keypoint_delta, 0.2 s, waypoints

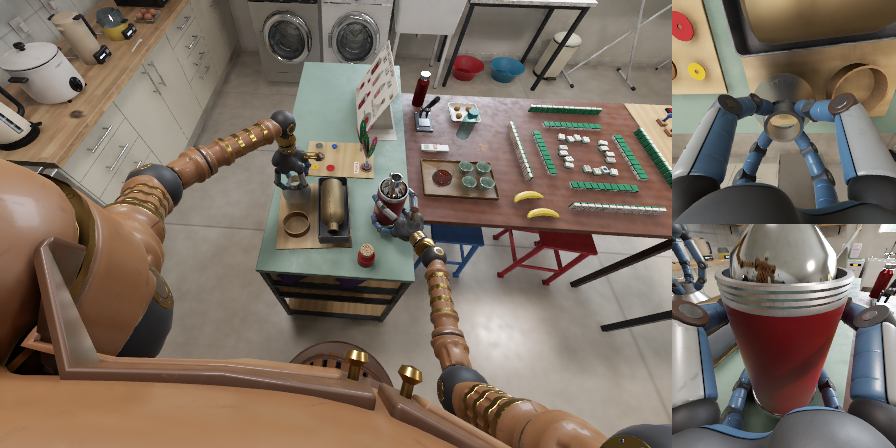R 207 892 617, -42 15 89, 69 70 21, 145, tips 0 -85 179, 78 4 179, 5 80 179, -81 -4 179. L -166 866 706, 0 100 0, 65 0 -76, 50, tips 0 34 178, 34 0 178, 0 -35 178, -34 0 177. Base. Head 16 59. Camera 981, 0 86 51, 100 0 0

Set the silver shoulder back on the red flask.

R500501499510508503488487499t502516501i474481497m480473497r526519497 L500447500491501512507501487t500480490i473499486m500529485r526500487 B500500500
